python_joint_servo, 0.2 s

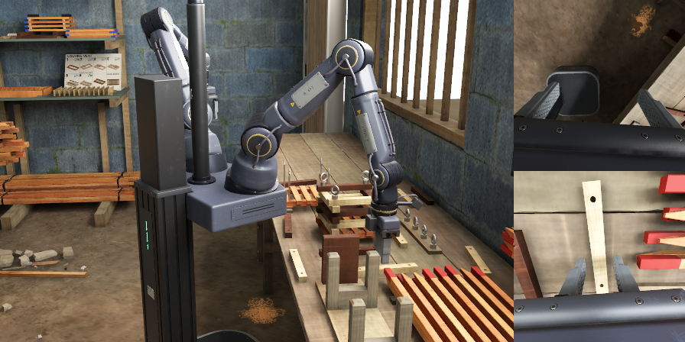R joints 43 33 -30 110 20 23 -58, 209 -539 53, 0 0 -100, -44 -90 0, 38. L joints -12 -10 -53 112 -26 62 53, 241 469 281, 1 0 -100, 99 -11 1, 110. Torso joints 569. Base. Camera -852 -1479 670, 55 79 -27, 82 -57 -1
right.servo_j([0.748, 0.578, -0.526, 1.919, 0.358, 0.403, -1.008])
right.gripper.move(0.038)
left.servo_j([-0.214, -0.178, -0.920, 1.963, -0.450, 1.088, 0.916])
left.gripper.move(0.110)
torso.move(0.569)
base.move(0.000, 0.000, 0.000)

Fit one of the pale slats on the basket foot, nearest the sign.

right.servo_j([0.800, 0.638, -0.473, 1.900, 0.386, 0.355, -1.032])
